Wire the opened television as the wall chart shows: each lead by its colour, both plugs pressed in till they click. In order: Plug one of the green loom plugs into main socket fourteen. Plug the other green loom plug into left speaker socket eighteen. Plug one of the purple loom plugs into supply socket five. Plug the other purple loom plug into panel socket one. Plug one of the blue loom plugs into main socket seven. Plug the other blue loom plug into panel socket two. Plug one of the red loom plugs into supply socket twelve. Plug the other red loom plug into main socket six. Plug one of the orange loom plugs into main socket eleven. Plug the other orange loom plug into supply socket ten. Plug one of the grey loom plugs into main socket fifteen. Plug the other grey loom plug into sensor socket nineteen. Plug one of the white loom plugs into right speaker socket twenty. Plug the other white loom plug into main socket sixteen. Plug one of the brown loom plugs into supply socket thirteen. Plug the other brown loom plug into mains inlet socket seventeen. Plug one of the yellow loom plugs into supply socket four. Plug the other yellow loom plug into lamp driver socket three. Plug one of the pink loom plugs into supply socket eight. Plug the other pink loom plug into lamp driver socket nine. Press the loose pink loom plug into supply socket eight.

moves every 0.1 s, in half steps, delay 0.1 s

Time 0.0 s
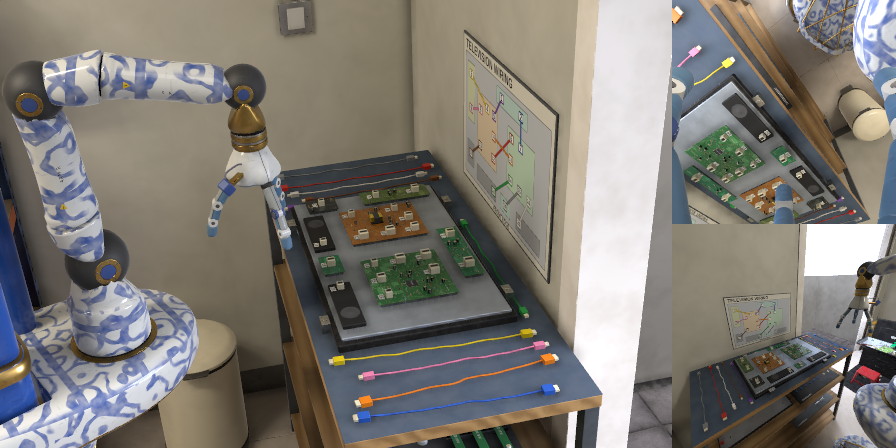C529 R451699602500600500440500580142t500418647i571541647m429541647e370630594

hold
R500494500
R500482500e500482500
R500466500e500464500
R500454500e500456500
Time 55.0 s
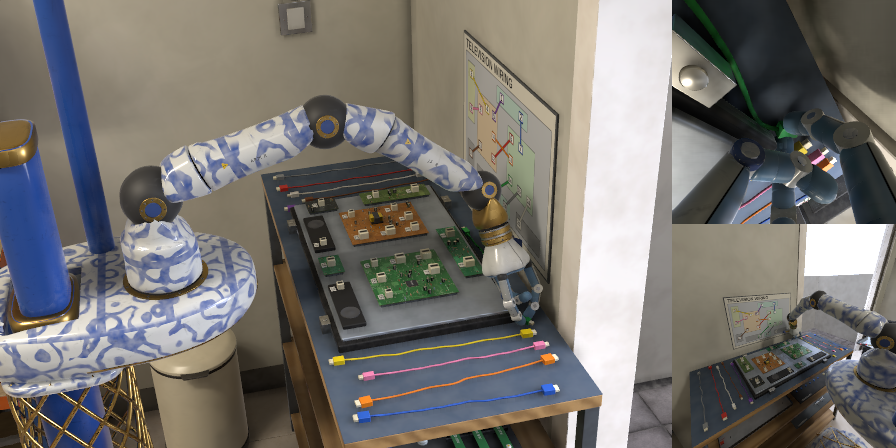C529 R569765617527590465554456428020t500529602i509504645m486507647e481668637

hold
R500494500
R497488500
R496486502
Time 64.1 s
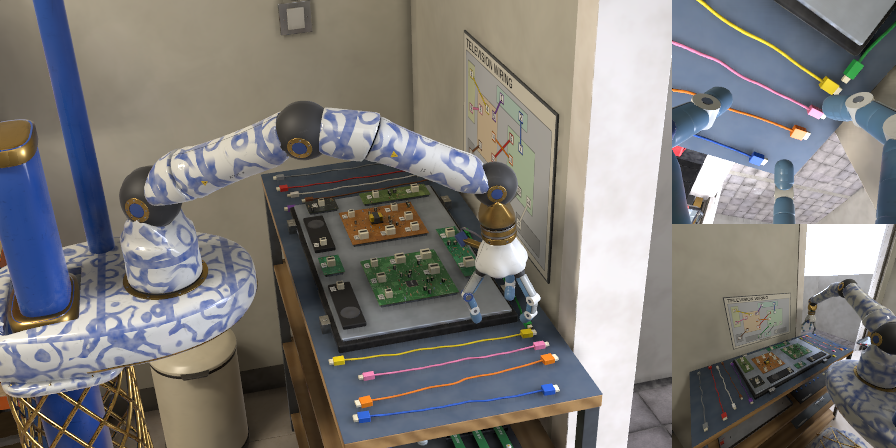C529 R557744594510599502598490519072t500448647i535520642m465520642e474655598

R502502507t500511492i490494494m510494494
R502502507t500512489i491495498m509495498
R503500506t500512489i495497500m505497499
R503500506t500511493i496498500m505497500
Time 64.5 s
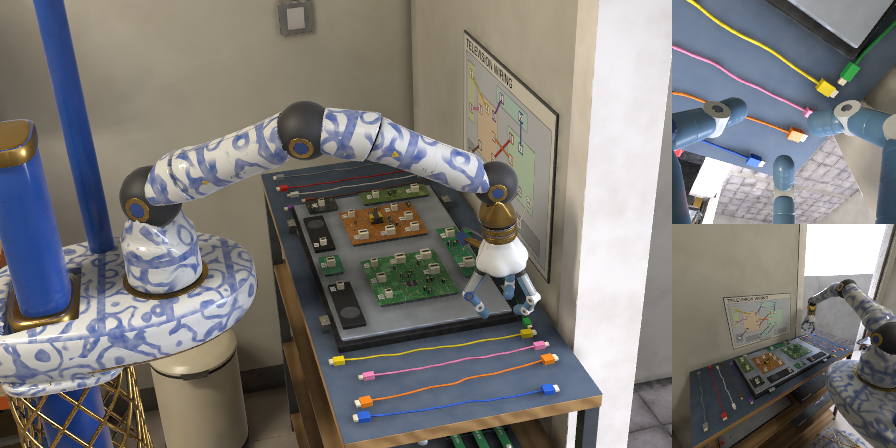C529 R558745596510599502598490519044t500462640i523513633m477513633e475656599

R503502506t500508496i497498500
R502502504t500506499i497498500
R502502504t500505500m502499500
R502500507t500505500
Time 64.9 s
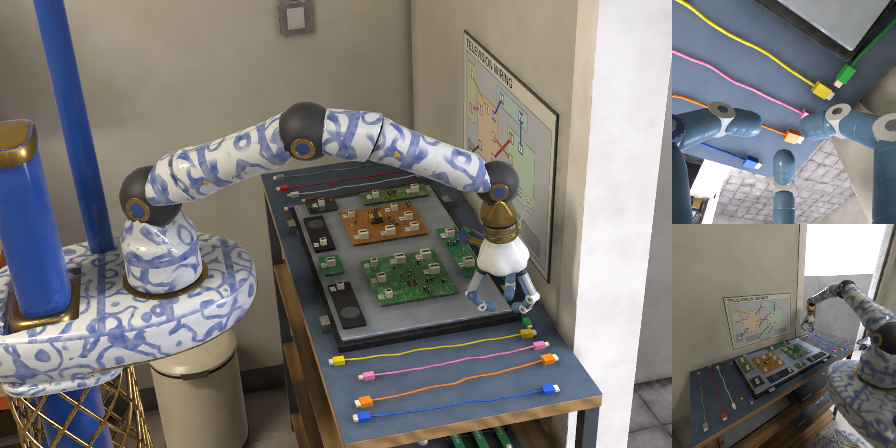C529 R558745597510599502598490520030t500474633i519511633m482510633e475656599

R502500507t500502499i499499499m501499499
R503502506t500505497i494497496m506496496
R503502506t500499500i499500500m501500500
Rt500503499i495498498m505498498
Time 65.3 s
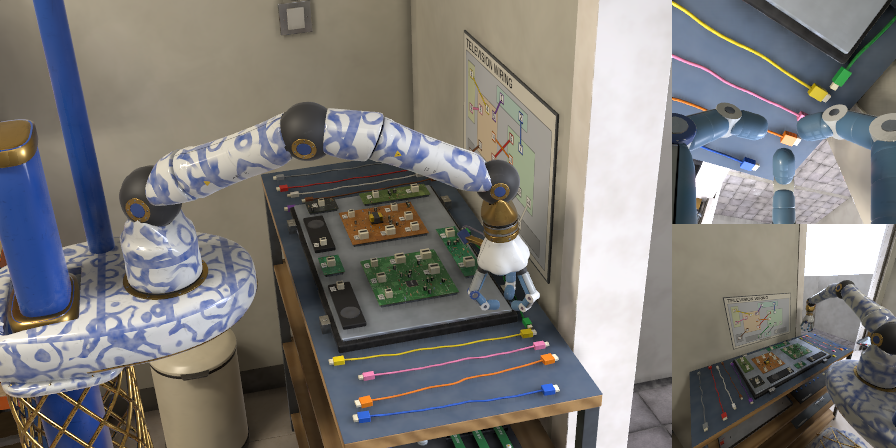C529 R559746598510599502598490519024t500478632i516509632m484509632e475657600

R500500503t500501502i503502502m497502502
hold
Rt500500501
hold
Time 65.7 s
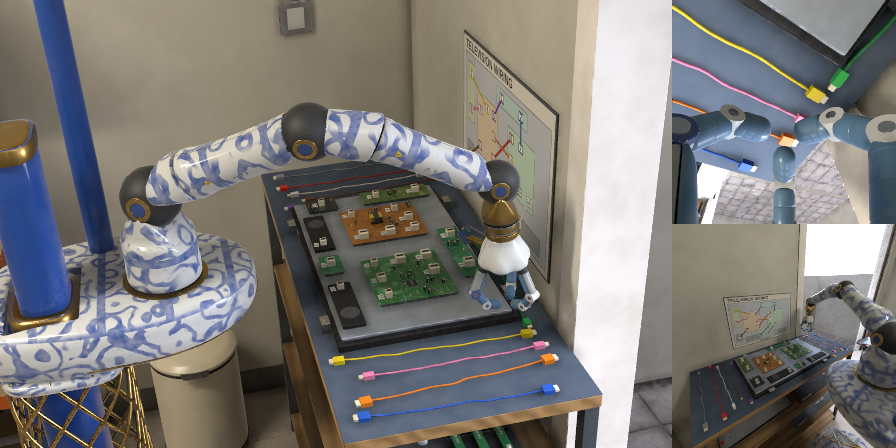C529 R559746599510599502598490519021t500480632i516509632m485509632e476657600

R501500501t500498500i502501501m498501501
R506506508t500497500i503501500m497501500
R514516518t500498500i502501500
R527530533499500501500
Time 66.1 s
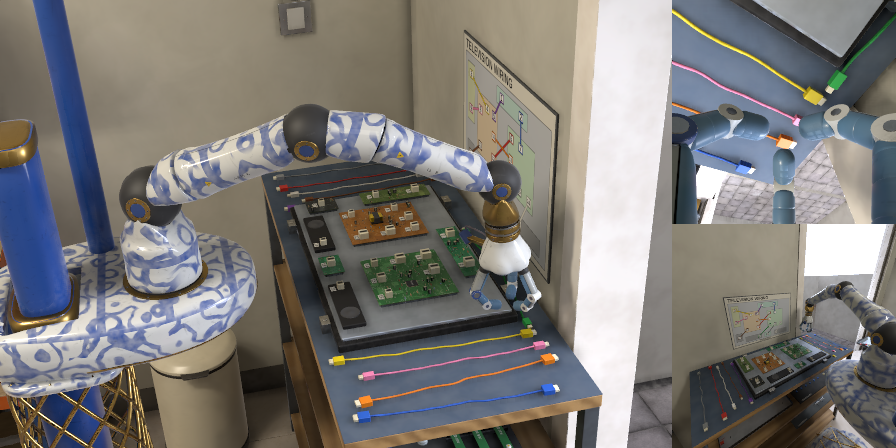C529 R560747600510599502598490519027t500478633i519511633m482510633e476658601

R536544547500500503500
R540550551500500503500
R540550545
R531548531
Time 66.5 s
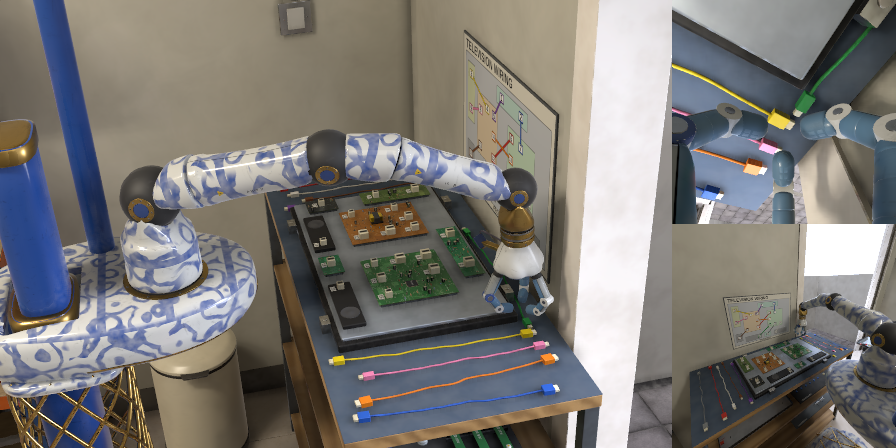C529 R568756610507600502598493519029t500478633i519511632m480511632e483673608

R521544519
R512536508
R504526501
R501518501
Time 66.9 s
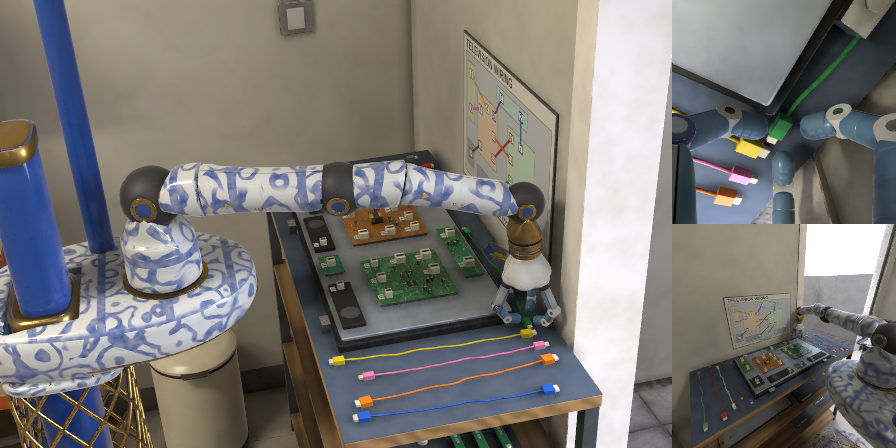C529 R571766613507600502598492519029t500478633i519511632m480511632e486691614

R501510501
R503504500
hold
R499500499
